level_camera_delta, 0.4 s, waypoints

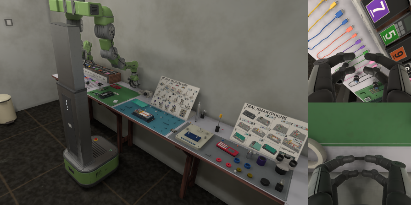R -154 787 1912, 6 99 8, -78 -1 62, 19, tips 19 -18 131, 18 18 131, -18 11 128, -18 -10 128. L -689 664 2109, 0 100 0, 97 0 25, 19, tips 19 17 131, 18 -17 131, -18 -17 131, -18 17 131. Base. Camera 807, 3 45 89, 100 -7 0

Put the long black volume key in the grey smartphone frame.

R502479470500443500486t500505498i500493497m500500500r500500500 L500500500500500500499t500499500i500501500m500501500r500500500 B500500500
